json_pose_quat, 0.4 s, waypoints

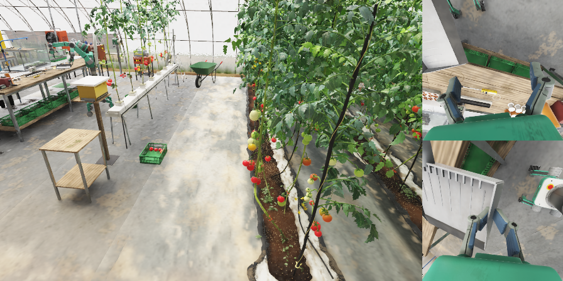R 375 -18 994, 33 -2 -94, -94 6 -34, 4. L 585 255 1174, 0 0 -100, 0 100 0, 116. Base. Camera -196 5526 2020, -35 -81 -47, -92 39 2
{"right": {"position": [0.375, -0.018, 0.994], "rotation": [0.116, -0.673, 0.719, -0.124], "gripper": 0.004}, "left": {"position": [0.585, 0.255, 1.174], "rotation": [0.001, 0.000, -1.000, 0.002], "gripper": 0.116}, "base": [0.000, 0.000, 0.000]}

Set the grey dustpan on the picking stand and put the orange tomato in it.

{"right": {"position": [0.374, -0.019, 0.995], "rotation": [0.121, -0.672, 0.719, -0.127], "gripper": 0.000}, "left": {"position": [0.584, 0.254, 1.174], "rotation": [0.001, 0.000, -1.000, 0.001]}, "base": [-0.010, 0.091, 0.063]}
